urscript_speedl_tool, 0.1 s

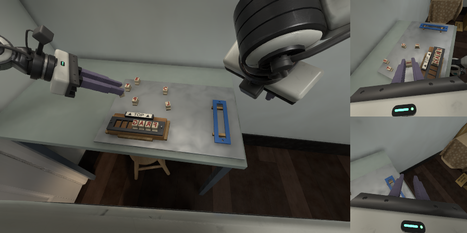R 218 248 265, 49 74 46, 68 0 -73, 35. L -188 320 353, 68 66 32, 40 4 -92, 21. Base. Camera 443, 0 80 59, 100 0 0

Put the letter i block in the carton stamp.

speedl(in_tool([0.000, 0.000, 0.000, 0.00, 0.00, 0.00]), a=5) # right
rq_move(186) # right
speedl(in_tool([0.005, 0.135, 0.002, -0.50, 0.11, 0.46]), a=5) # left
rq_move(255) # left
set_base([0.000, 0.000, 0.00])
